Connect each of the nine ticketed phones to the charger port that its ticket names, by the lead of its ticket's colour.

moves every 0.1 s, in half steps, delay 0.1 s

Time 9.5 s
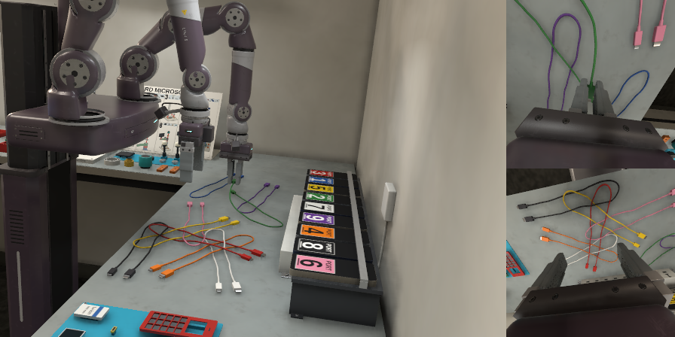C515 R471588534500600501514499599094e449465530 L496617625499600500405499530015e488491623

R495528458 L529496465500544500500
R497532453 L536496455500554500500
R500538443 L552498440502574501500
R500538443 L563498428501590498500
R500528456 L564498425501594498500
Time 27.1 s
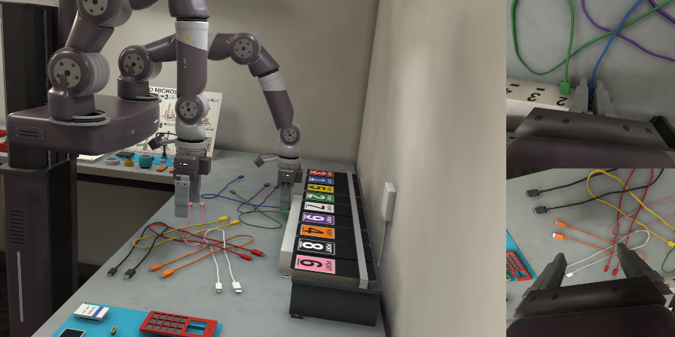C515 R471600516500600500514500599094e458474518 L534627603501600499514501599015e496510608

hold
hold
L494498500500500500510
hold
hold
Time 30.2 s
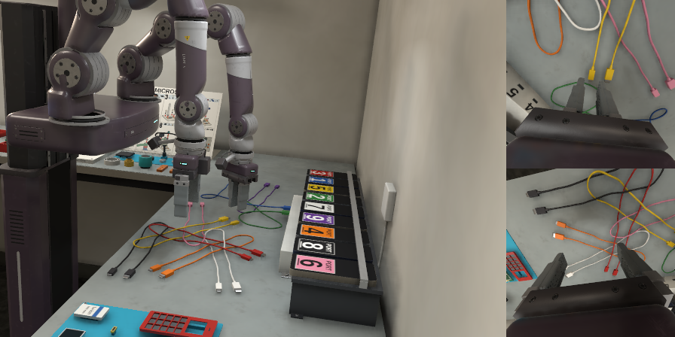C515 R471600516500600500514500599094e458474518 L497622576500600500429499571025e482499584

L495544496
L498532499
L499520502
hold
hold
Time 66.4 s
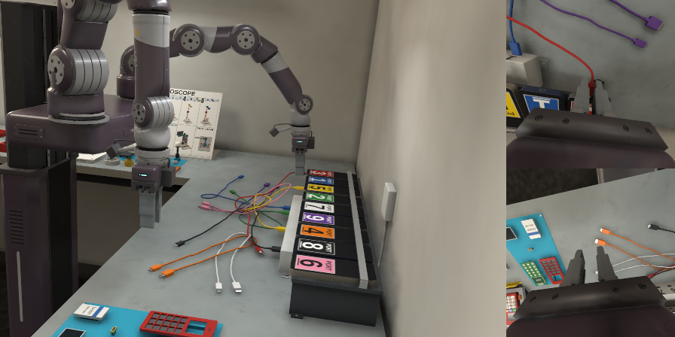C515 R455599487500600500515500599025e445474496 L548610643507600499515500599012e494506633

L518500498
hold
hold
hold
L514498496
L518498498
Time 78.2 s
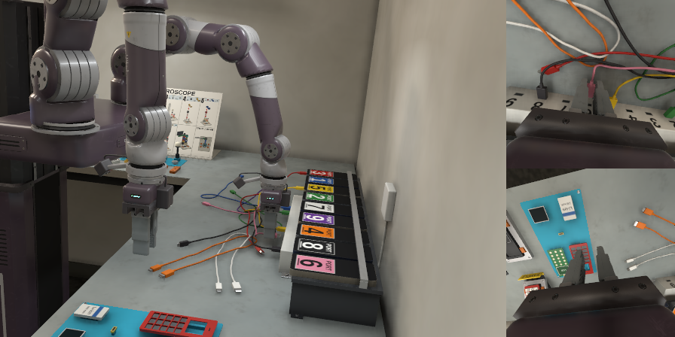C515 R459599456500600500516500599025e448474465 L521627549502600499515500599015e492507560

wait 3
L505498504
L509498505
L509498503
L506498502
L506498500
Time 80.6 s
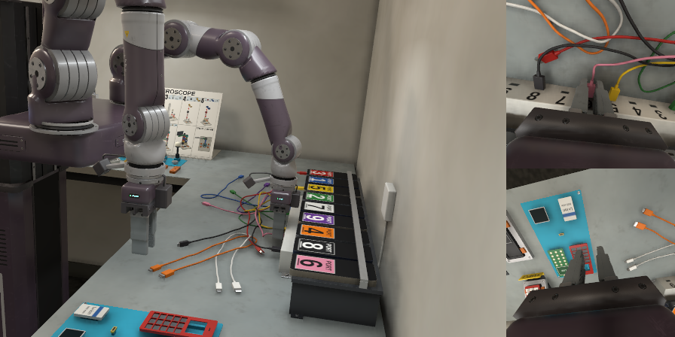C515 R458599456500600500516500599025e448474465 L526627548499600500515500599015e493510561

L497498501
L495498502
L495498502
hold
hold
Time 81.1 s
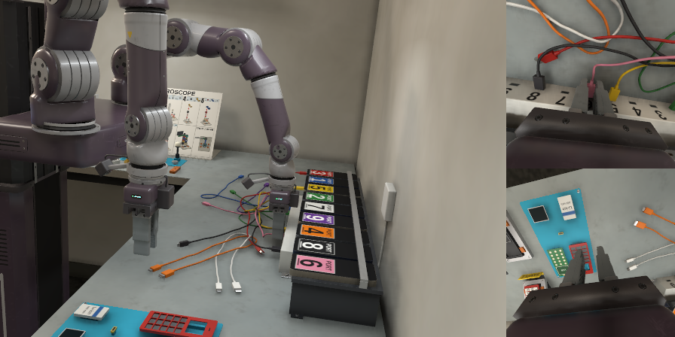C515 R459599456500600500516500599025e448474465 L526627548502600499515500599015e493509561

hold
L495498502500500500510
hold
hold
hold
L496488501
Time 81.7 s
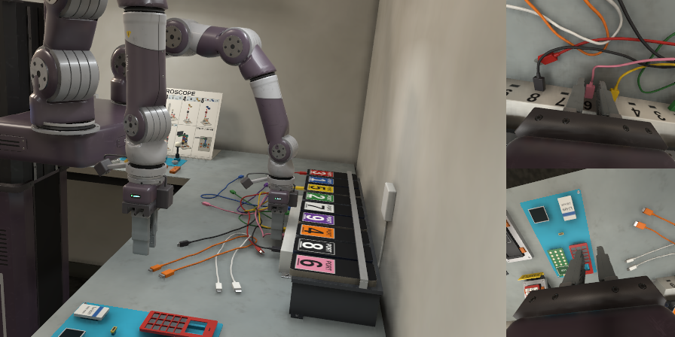C515 R459599456500600500516500599025e448474465 L525627549502600499516500599025e493509561

L487468502
L479452488500520500500
L470450464502552501500
L469462443502578501503
L473478431501592503500
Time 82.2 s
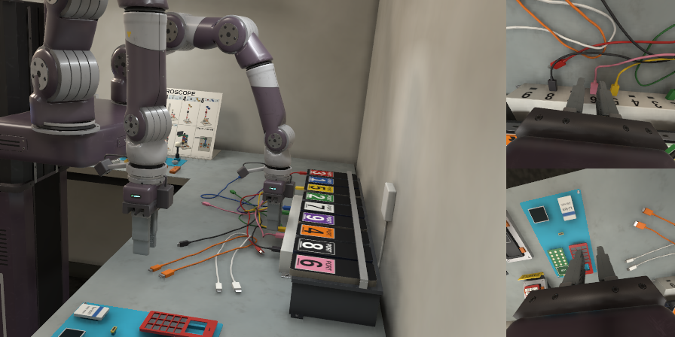C515 R459599456500600500516500599025e448474465 L521618544502600500538500592025e488500557

L479490432501592503500
L482494441502582501500
L486494453500564500500
L488496468500544500500
L493498483500526500500
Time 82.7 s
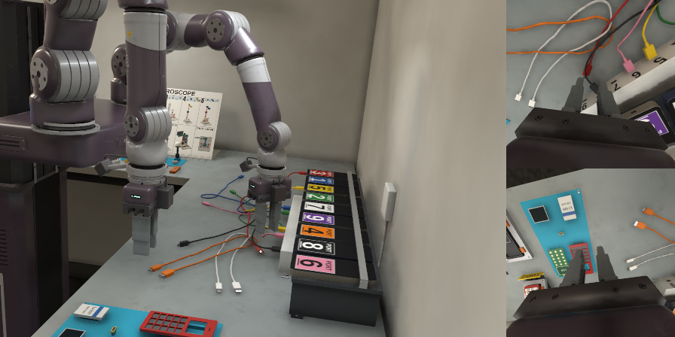C515 R459599456500600500516500599025e448474465 L517616528500600500589500546028e484500549

hold
hold
hold
L497498501
hold
hold
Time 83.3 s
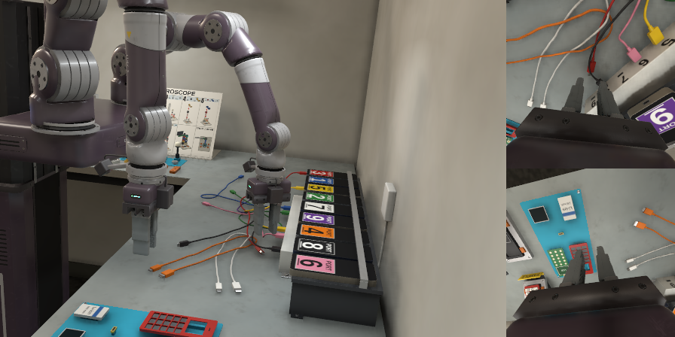C515 R459599456500600500516500599025e448474465 L516616527500600500592500539028e484501548

hold
hold
hold
L499498504
hold
L499498504
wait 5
L492512518500502500500
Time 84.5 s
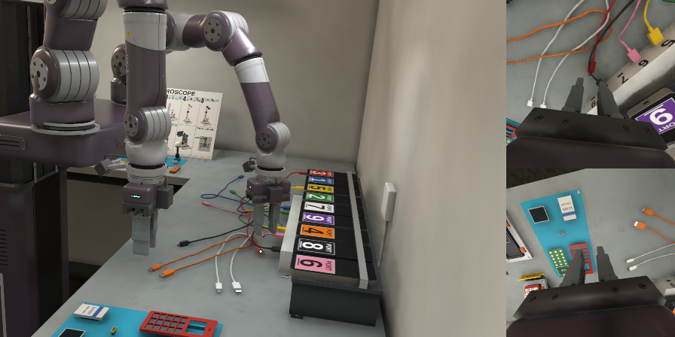C515 R459599456500600500516500599025e448474465 L516616527500600500592500539028e484501548

L485528533
L483546537500504500500
L487556527
L490554516
L496540505
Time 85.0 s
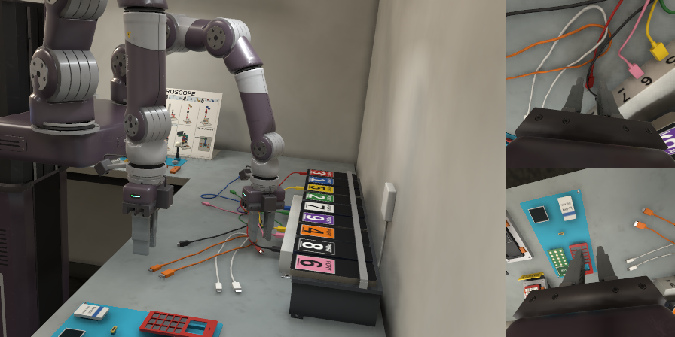C515 R459599456500600500516500599025e448474465 L513626533500600501593500537028e486508550

L499518502
L499504502
hold
hold
L497498501498500499497
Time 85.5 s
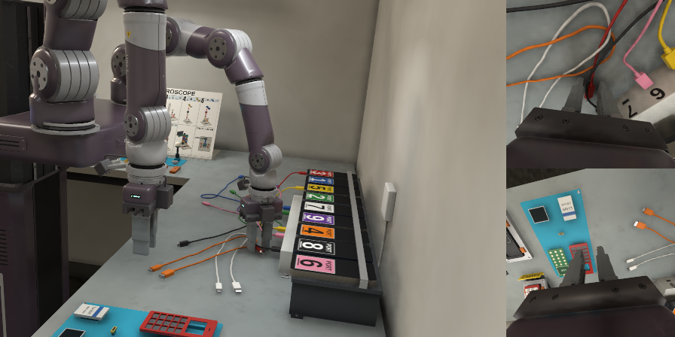C515 R459599456500600500516500599025e448474465 L513630533500600501593500537028e487510549

L497498501498500499496
L499498502500500500500
L499498502500500500497
hold
L499498502500500500497
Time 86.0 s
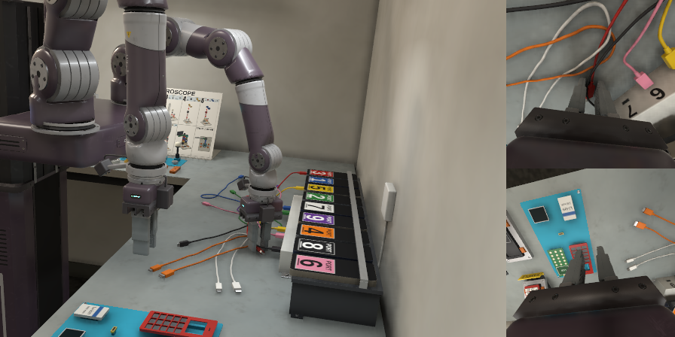C515 R459599456500600500516500599025e448474465 L513630533500600500593500537021e487510549

hold
L497500501500500500497
hold
L497500501500500500497
hold
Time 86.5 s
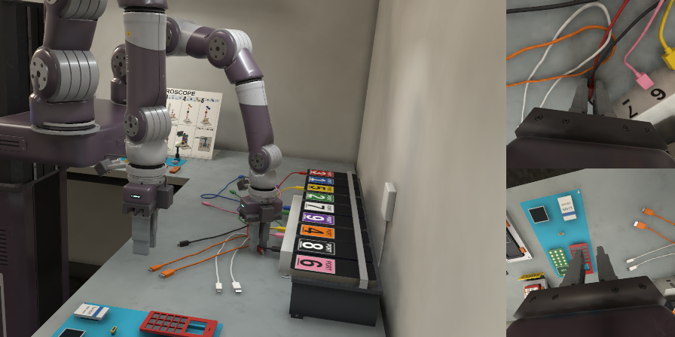C515 R459599456500600500516500599025e448474465 L513630533500600500593500537012e487510549

L499498502500500500497
hold
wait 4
L499502502
L499504502
L499506502
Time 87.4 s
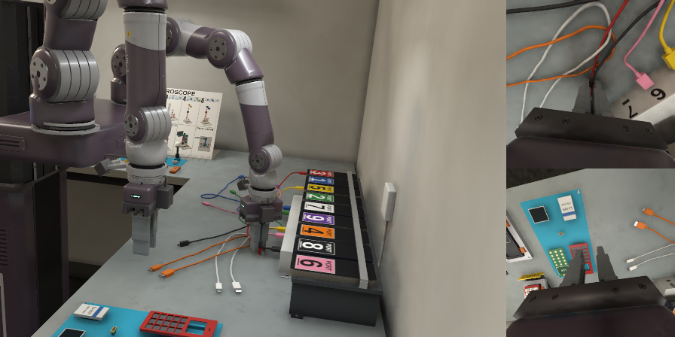C515 R459599456500600500516500599025e448474465 L513631533500600500593500537009e487511549

L499508502
L499508502
hold
hold
hold
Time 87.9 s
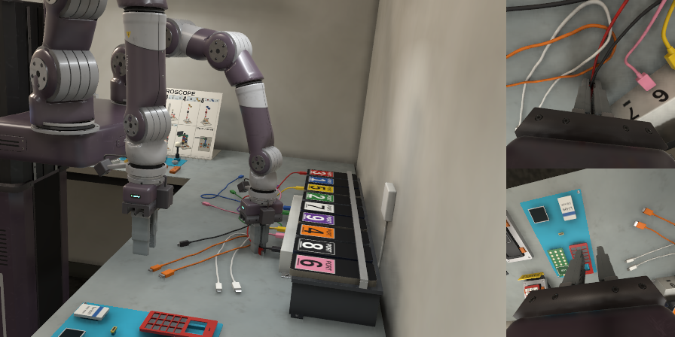C515 R459599456500600500516500599025e448474465 L513631533500600500593500537009e487512549

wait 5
L494500500499510497495
L489496496499522497500
L483494494500532500500
L482494492500536500500
L479498493500538500500
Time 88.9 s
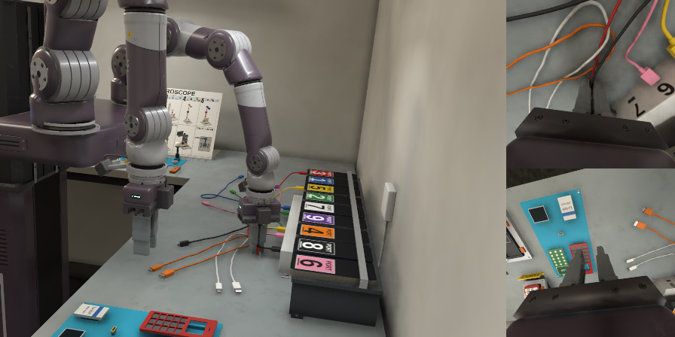C515 R459599456500600500516500599025e448474465 L512631532501600500598499521008e486510548

L477500492502538501500
L476502496501532503500
L475502500501526503500
L474502502501516503500
L474502502501508503513
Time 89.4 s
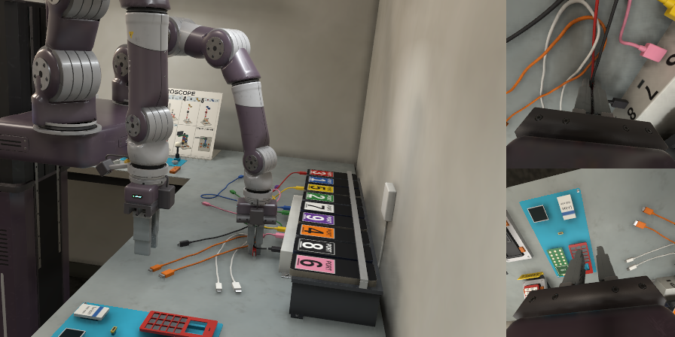C515 R459599457500600500516500599025e448474465 L511631530502600499600498496008e484510547

hold
L476502502502504505500
hold
L493498502
L496480501
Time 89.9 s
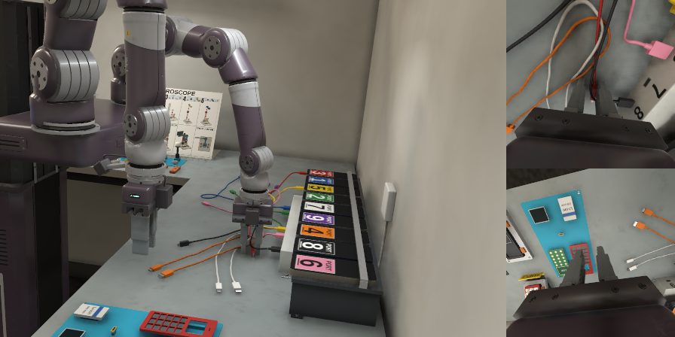C515 R459599456500600500516500599025e447474465 L509631530501600500600499494023e484510546

L499458497
L503442484
L507438473
L502448469
L497458472
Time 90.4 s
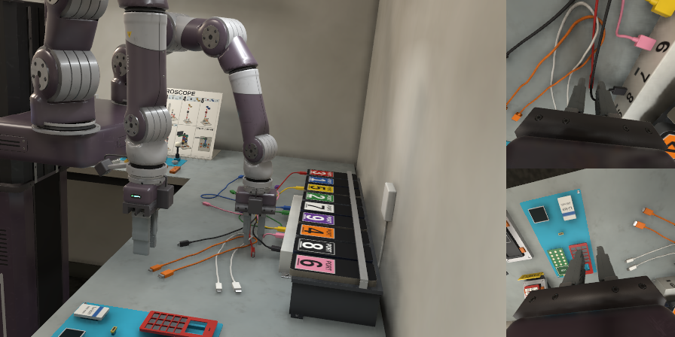C515 R459599456500600500516500599025e448474465 L510621527500600501600500494022e482502546

L495470477496502499500
hold
L498482487
hold
hold
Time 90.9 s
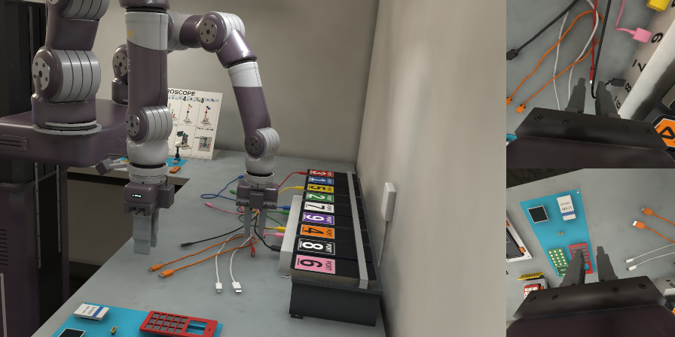C515 R459599457500600500516500599025e447474466 L510619526499600502600501494023e481501545

hold
hold
hold
L506484500
L513482513
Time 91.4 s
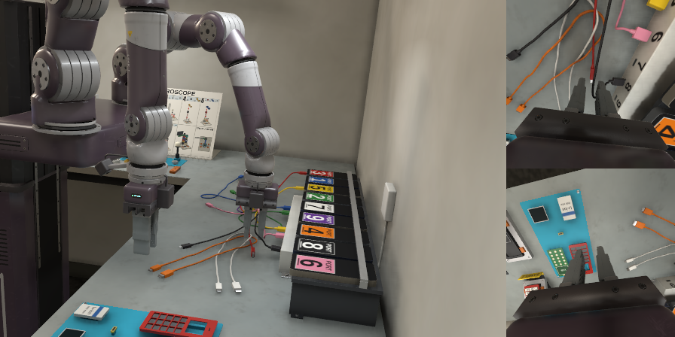C515 R459599457500600500516500599025e447474465 L510619525499600502600501494022e481501546

L516484520
L519486525
L514494528
L511498523
L506498515
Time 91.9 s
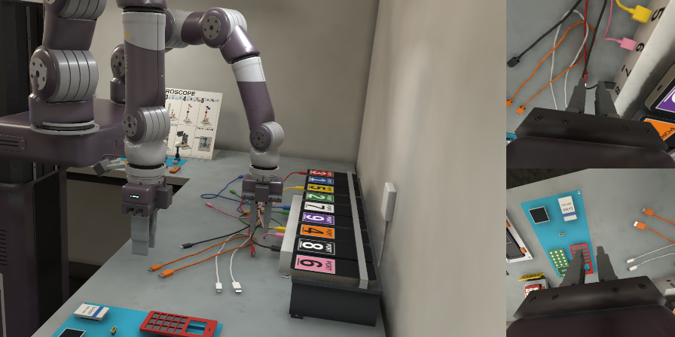C515 R459599456500600500516500599025e448474465 L513616531500600500600500493021e484499550

hold
hold
hold
hold
hold
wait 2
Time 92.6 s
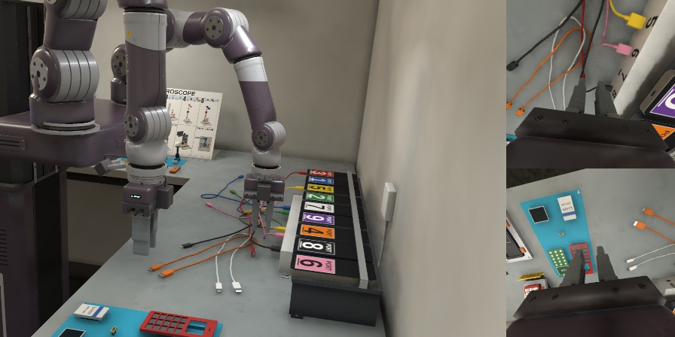C515 R459599456500600500516500599025e448474465 L514616532500600500600500493021e484499551

hold
L494498481500498500500
L486498459500496500500
L480498440500494500500
L480504434500494500500
L483528450500496500500
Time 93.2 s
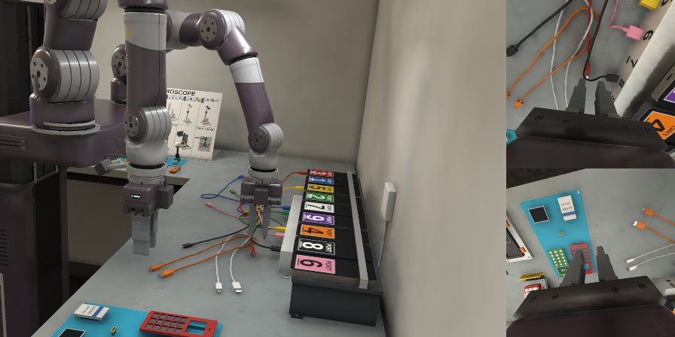C515 R459599456500600500516500599025e448474465 L511617521500600501600500497021e481501544

L491554476498496499500
L496566501498498499500
L499560516
L499538527
L500514530
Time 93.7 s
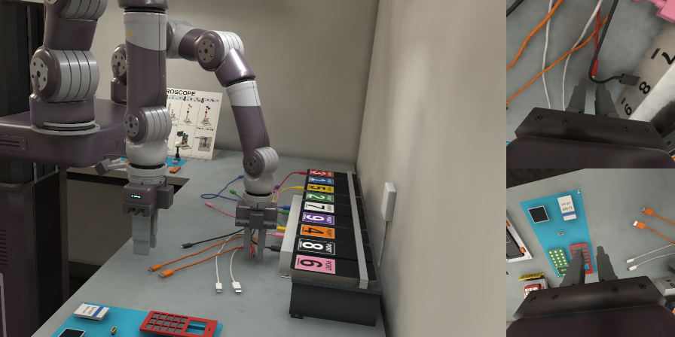C515 R459599456500600500516500599025e448474465 L510631520500600500600500498021e482513542

L499500521
L499498510
hold
hold
L499498502500500500479
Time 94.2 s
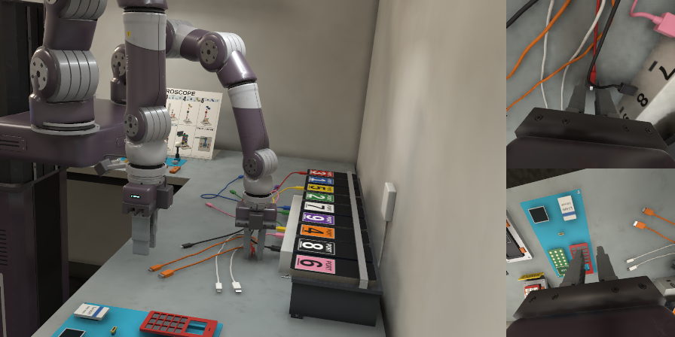C515 R459599456500600500516500599025e448474465 L510631523500600500600500498021e483512543

hold
hold
hold
L497498490
L493496470500504500500
L489496452500506500500
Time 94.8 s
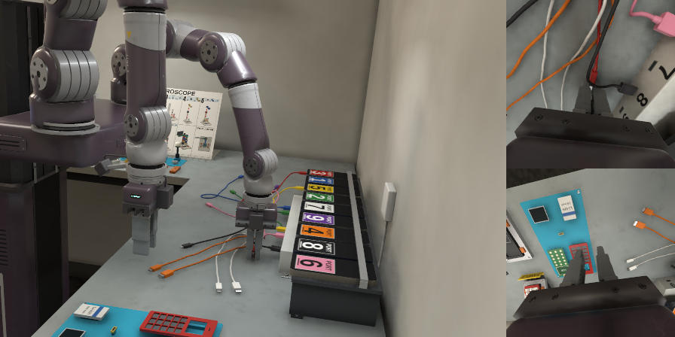C515 R459599456500600500516500599025e448474465 L510631521500600500600500498008e482513542

L484496442500508500500
L486498442498508499500
L488500454498508499500
L493500472
L496500488
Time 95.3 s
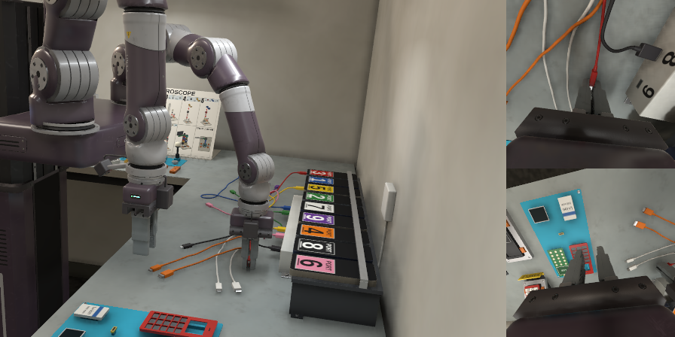C515 R459599456500600500516500599025e448474465 L508631508500600501600500491008e478516535

L498498499500500500516
L499498502
hold
hold
L499488504
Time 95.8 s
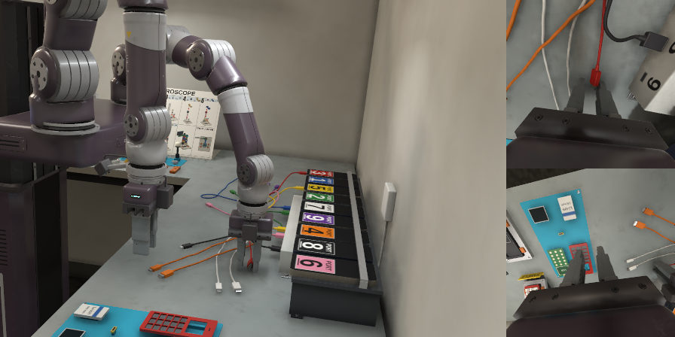C515 R459599456500600500516500599025e448474465 L508631507500600501600500491024e478517535

L499470504
L499452508
L499444515
L499448521
L500460519
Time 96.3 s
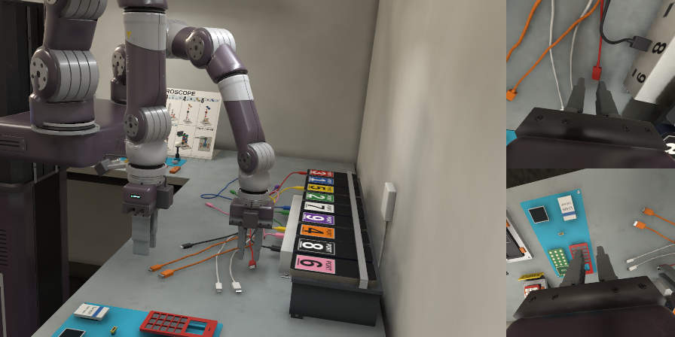C515 R459599456500600500516500599025e448474465 L508621509501600500600499491024e477506537

L499476515
L499488508
hold
hold
hold
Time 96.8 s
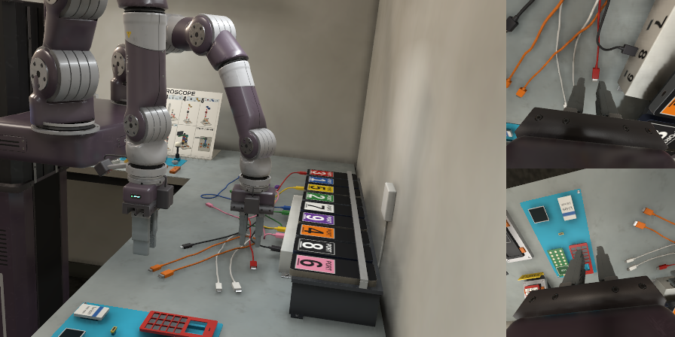C515 R459599456500600500516500599025e448474465 L508617511500600501600500491024e477503539

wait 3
L506510508498494499504
L511524512498488499500
L513540517500486500500
L512548515500486500500
L507548511
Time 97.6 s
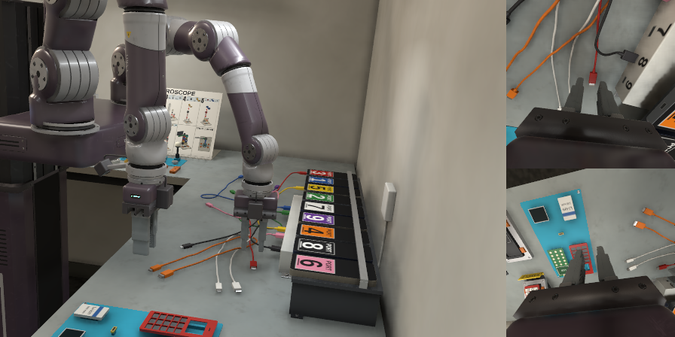C515 R459599456500600500516500599025e448474465 L510623513500600500600500499028e480510539

L501540504
L499528502
L497516501
L499506502
hold
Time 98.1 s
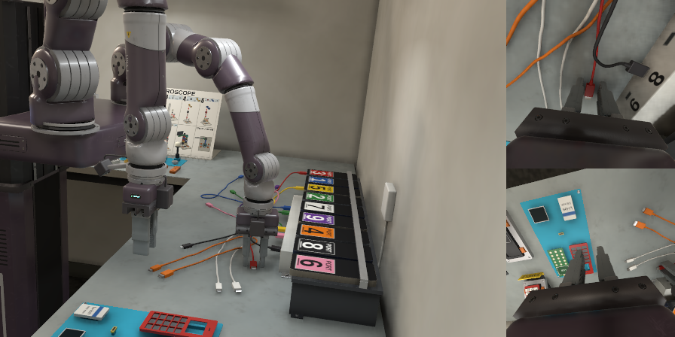C515 R459599456500600500516500599025e448474465 L511631514500600500600500501028e481516539

hold
L499502502500500500472
hold
hold
hold
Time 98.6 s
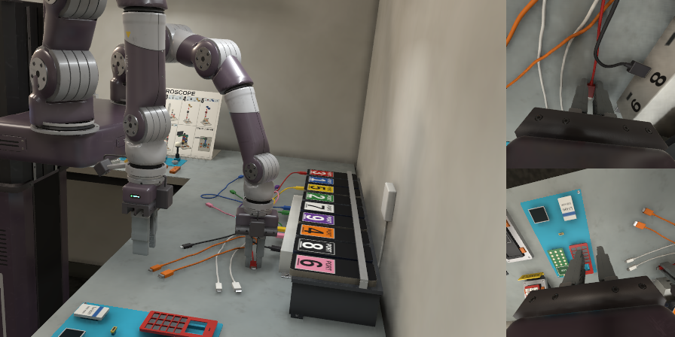C515 R459599456500600500516500599025e448474465 L510631514500600500600500501015e481516539

L492494506
L474484508
L452468517500494500500
L433452534500488500500
L436438556500478500500
L461430577499462502500
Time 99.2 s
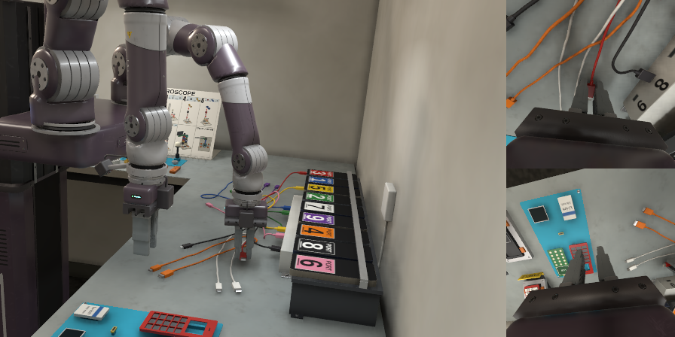C515 R459599456500600500516500599025e448474465 L500624518501600500600499507015e476502540

L494436593501446503500
L522454603501438503500
L542472607501434503500
L557486606502434501500
L563494606502434501500
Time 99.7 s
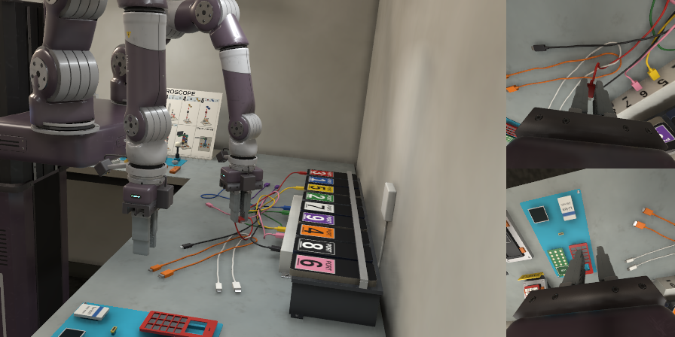C515 R459599456500600500516500599025e448474465 L503612542500600499584501554015e481490558

L565498607502432501500
L565498607503432499500
L566498605501434498500
L561506601501436498500
L557522593501440496500
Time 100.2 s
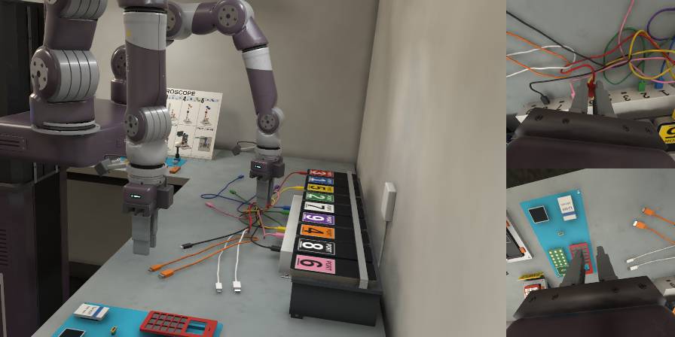C515 R459599456500600500516500599025e448474465 L519612569500600499540501592015e490493577

L544542570500456494500
L523562537500478494500
L511564517501494492500
L508548509499498489500
L508524509499500491500
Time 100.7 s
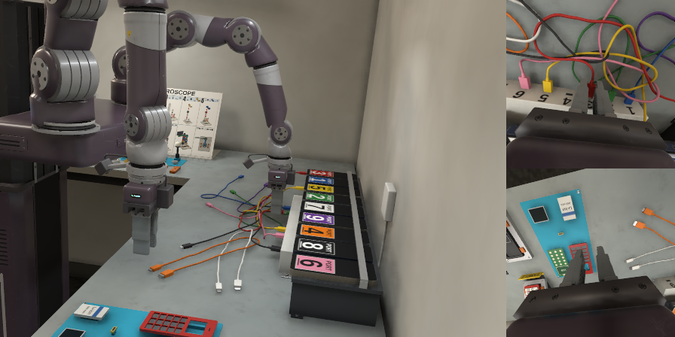C515 R459599456500600500516500599025e448474465 L527625581505600500515500599015e495505583

L502508505
hold
L498500499501500498500
hold
L499498502
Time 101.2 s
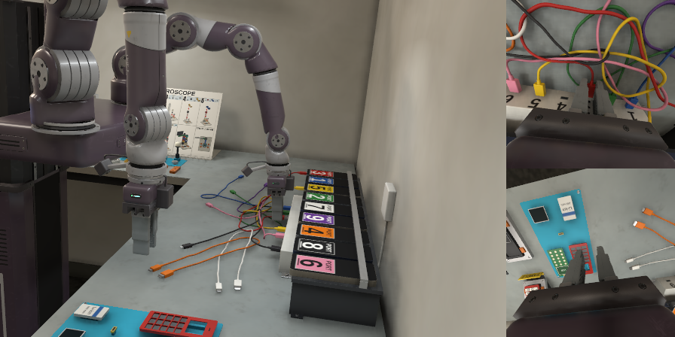C515 R459599456500600500516500599025e448474465 L527627582508600499515500599015e495506584

hold
hold
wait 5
L501500498
L505500498
L507500498
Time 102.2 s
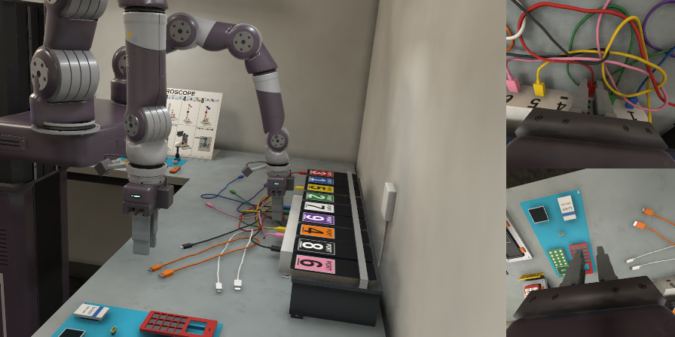C515 R459599456500600500516500599025e448474465 L528628581508600499515499599015e495506583

L507498498
L507498498
L507498498
L511498499
L515498499
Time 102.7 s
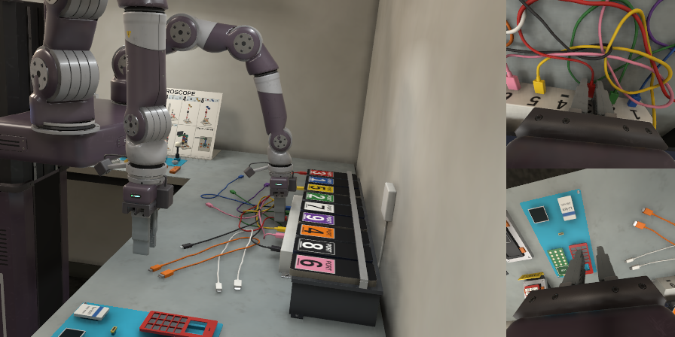C515 R459599456500600500516500599025e448474465 L529628581508600499515499599015e496507583

L518498498
L520498496499500497500
hold
hold
hold
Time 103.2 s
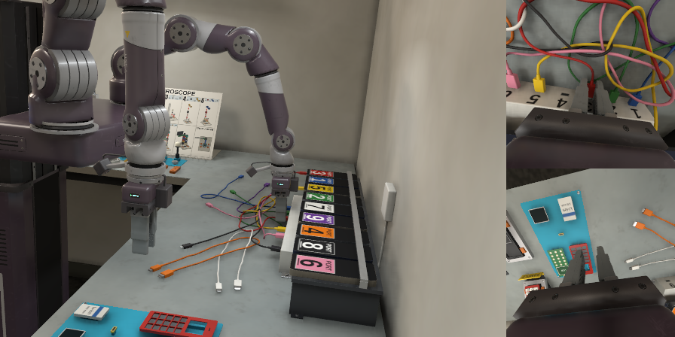C515 R458599457500600500516500599025e448474465 L530628581506600499515500599015e496508583

L524498498
L528498497
L529498495
L522498497
L513500498
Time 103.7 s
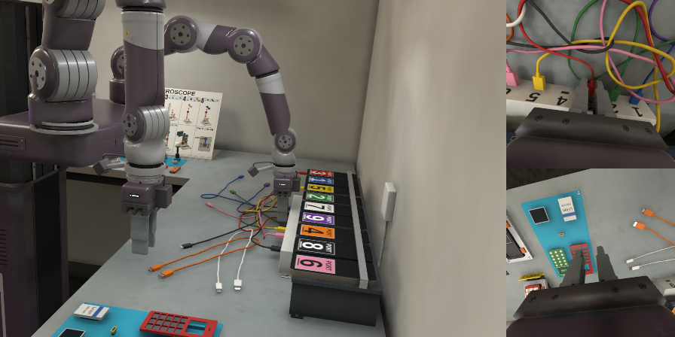C515 R458599456500600500516500599025e448474465 L531627581505600499515500599015e497508583

L506500500
L503498499
L500498500
hold
hold
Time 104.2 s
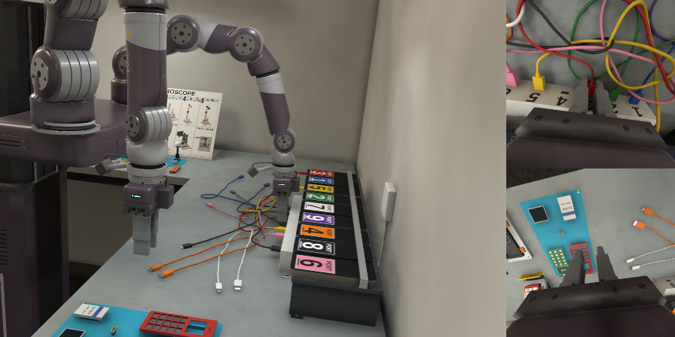C515 R459599456500600500516500599025e448474465 L531628581507600499515500599015e496508583

hold
L513498498
L522498497
L525498496
L524500498
L513500498
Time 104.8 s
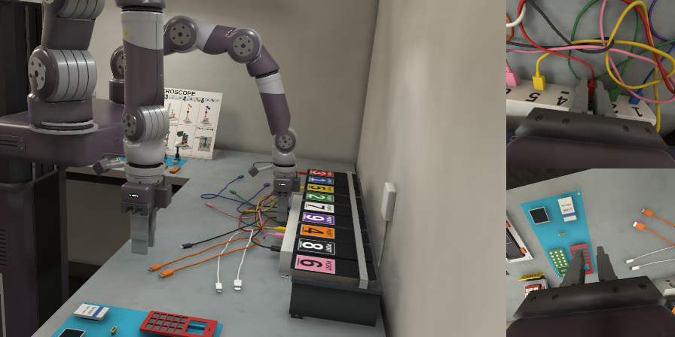C515 R458599457500600500516500599025e448474465 L531627581505600499515500599015e497509583

L504500501
L499500502
L496498501
hold
hold
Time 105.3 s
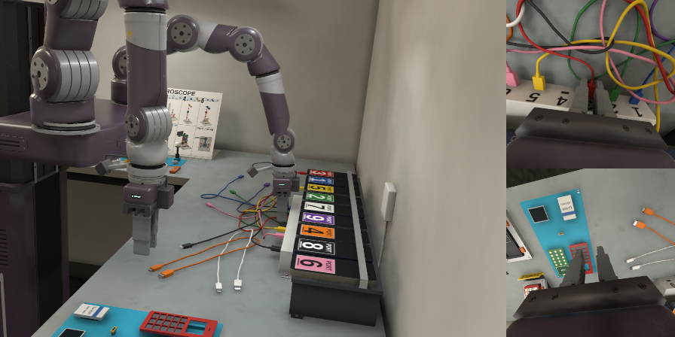C515 R459599456500600500516500599025e448474465 L531628581507600499515500599015e496507583

hold
hold
R494498481e499500502 Le506496500
R490498461
R490500444
R487500439
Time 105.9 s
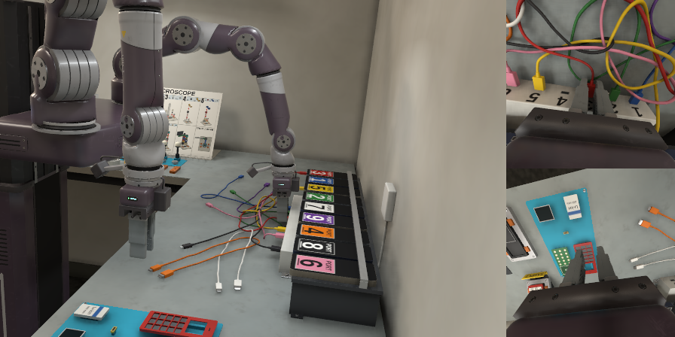C515 R458599449500600500516500599025e445474461 L531628581507600499515500599015e497507583

R488500449
R491498465
R495498484
L496498501499500497510
R498498499
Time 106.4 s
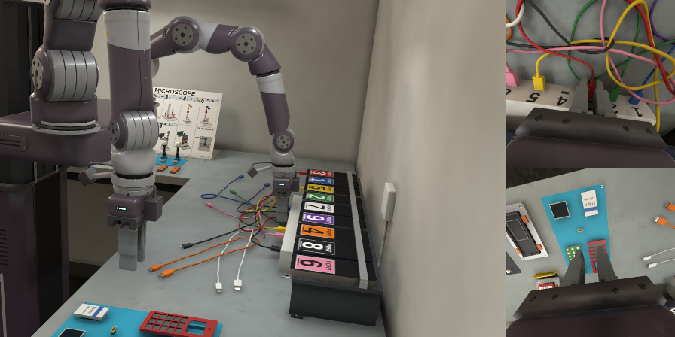C515 R456600441500600500516500599025e443475457 L531628581508600499515500599020e497507583

hold
L499498502500500500500
L499496502
L495480502499500502500
L487458502501500504500
